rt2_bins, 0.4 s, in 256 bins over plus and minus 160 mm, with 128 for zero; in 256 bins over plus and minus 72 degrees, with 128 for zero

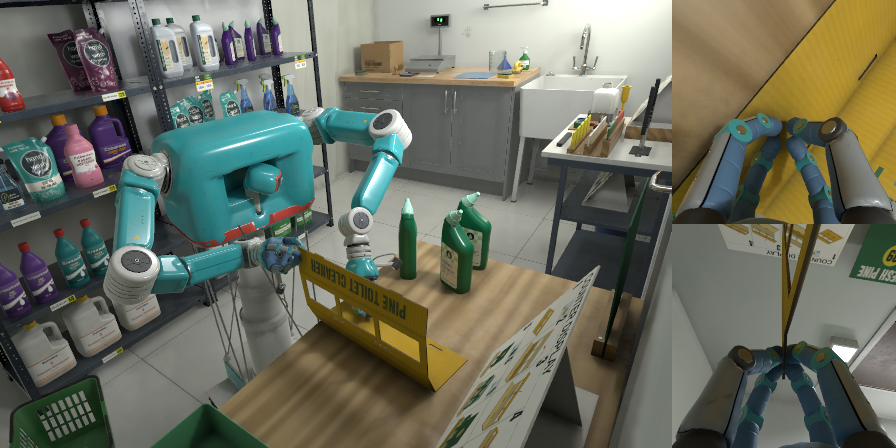R 478 -114 190, 95 11 29, -27 76 59, 0, tips 0 -7 122, 7 0 123, 0 7 123, -7 0 123. L 558 -4 19, 47 -34 -81, 88 24 42, 11, tips 0 12 123, 12 0 123, 0 -12 123, -12 0 123. Base. Camera 1184 -543 666, -71 54 -44, 63 77 -8

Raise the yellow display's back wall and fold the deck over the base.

0 124 182 128 106 126 128 255 128 128 128 128 128 128 128 128 128 128 128 128 128 128 128 128 128 128 193 128 128 128 128 128 128 128 128 128 128 128 128 128 128 128
